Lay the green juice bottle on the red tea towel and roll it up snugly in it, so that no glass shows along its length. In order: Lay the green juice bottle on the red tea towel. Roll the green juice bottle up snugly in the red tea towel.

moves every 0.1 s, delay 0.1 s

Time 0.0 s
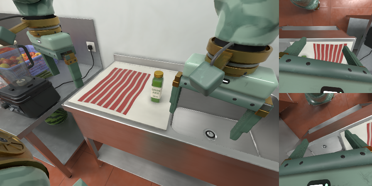C539 R529554296500600500416500555110e586500250 L442553331499600499416500554110e394486278 E533539

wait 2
L499501499500501499500
L497503499499502497500
L495505499498503494500e483518503
L495507498497505492500e477526506
L496510498496507491500e476532508
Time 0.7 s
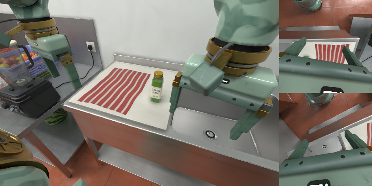C539 R529555296500600500416500555110e586500250 L441555331506600497418507557110e390490279 E533539

R500499499 L499513498496509490500e476538512
L504516498496513489500e476545516
L509518498496516488500e481549522
L515519498497520488500e487552527
R500500500 L522519498498523489500e495552533
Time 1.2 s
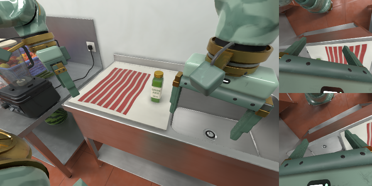C539 R529554295500600501416500555110e587500250 L443563330525596486438527574110e378512286 E533539

L529517498499527490500e504551540
L535514498501530491500e514547545
L540510498504532493500e524539547
L542506497507533495500e532530548
L543502496509533497500e538520546
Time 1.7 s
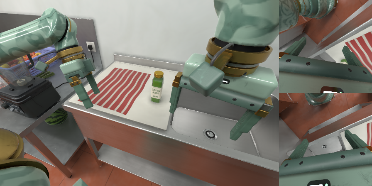C539 R529555296500600500416500555110e586500250 L462571329529591472492532594110e382538309 E533539

L542497495510533499500e544507543
L539494495512532501500e546497538
L536492496514530502500e544490531
L532490496514527503500e543486525
L527489496514524504500e539483519
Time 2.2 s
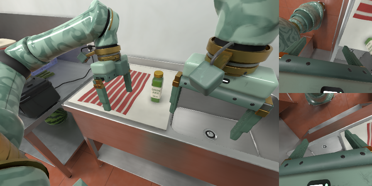C539 R529554295500600500416500555110e586500250 L481570327514596478544514588110e406541331 E533539

L522490496513520504500e534481513
L518492497511516504500e528483509
L513493498509512503500e521485505
L509494499506508502500
L504496499503504501500
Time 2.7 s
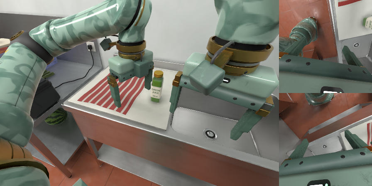C539 R528554295500600500416500555110e586500250 L493564325501600498574501567110e424532338 E533539

hold
L500500500
L500500500500500500500
hold
hold
hold
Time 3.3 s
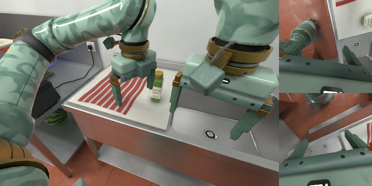C539 R529554295500600500416500555110e586500250 L494564326500600500575500566110e426530338 E533539

L500499499
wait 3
B501501501
B503504505
B507508510
B510511516
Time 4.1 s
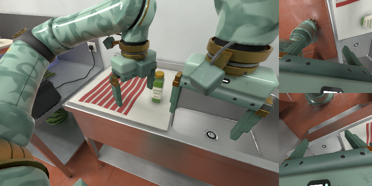C539 R528554296500600501416500555110e586500250 L494564325500600500575500566110e426530339 E533539

B513515520
L499500500 B516519524
B518522528
B520524532
B522527535
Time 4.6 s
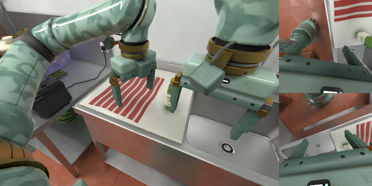C539 R529554296500600500416500555110e587500247 L494564325500600500575500566110e428530337 E533539

B523529538
B524530540
B525531540
B526532541
B526532541
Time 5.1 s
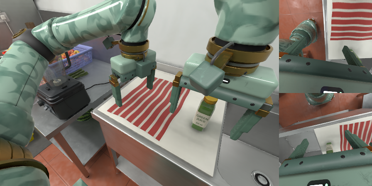C539 R529554295500600500416500555110e587500247 L494564325500600500575500566110e428530337 E533539

B526531541
B525530539
B523528537
B522526535
B520524531
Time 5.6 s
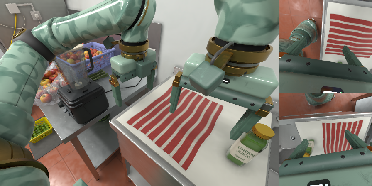C539 R529554295500600500416500555110e587500247 L494564325500600500575500566110e428530337 E533539

B518522528
B515518524
B512515519
B509511514
B506507510
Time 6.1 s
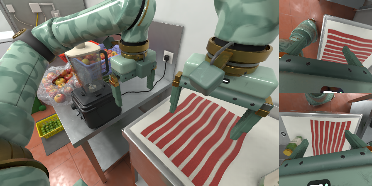C539 R529554295500600500416500555110e587500249 L494564325500600500575500566110e427530338 E533539

B503503505
hold
hold
E496501
E477504
